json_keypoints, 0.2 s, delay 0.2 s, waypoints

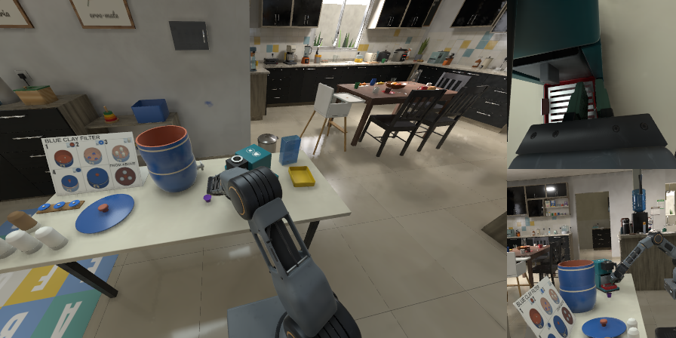R 612 66 68, 38 -65 -65, -86 -50 -1, 16. Base. Camera 24 148 666, 77 -17 -62, -22 -98 0
{"arm": {"points": [565.9, 143.8, 146.4, 627.6, 74.8, 67.9, 596.5, 56.7, 67.7]}, "base": [0.0, 0.0, 0.000]}

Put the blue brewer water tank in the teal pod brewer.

{"arm": {"points": [565.7, 143.6, 146.3, 627.5, 74.7, 67.9, 596.4, 56.6, 67.6]}}
